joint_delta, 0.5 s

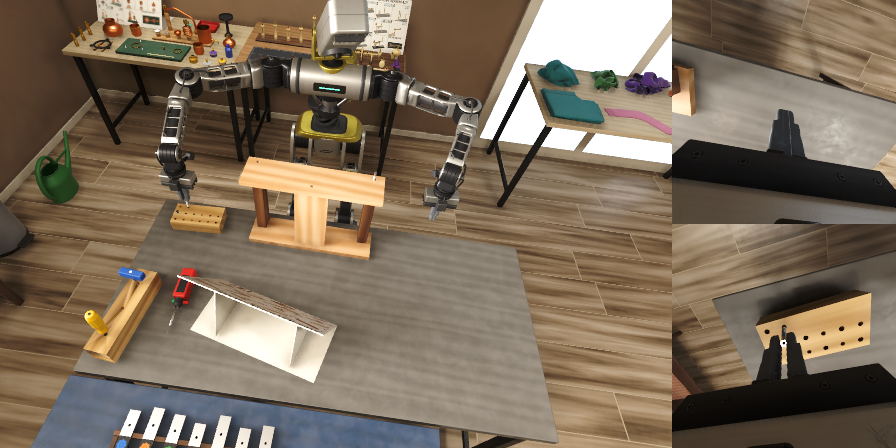R joints 92 68 -111 76 95 -72 9, 452 -483 864, 0 0 -100, 4 100 0, 9. L joints 96 69 -106 88 92 -80 19, 450 420 911, 0 0 -100, 0 100 0, 0. Torso joints 406. Base. Camera 1349 70 1921, -63 1 -78, -8 99 8

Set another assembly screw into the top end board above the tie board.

R611499521572501377572492 L498499499499500503500500 T502
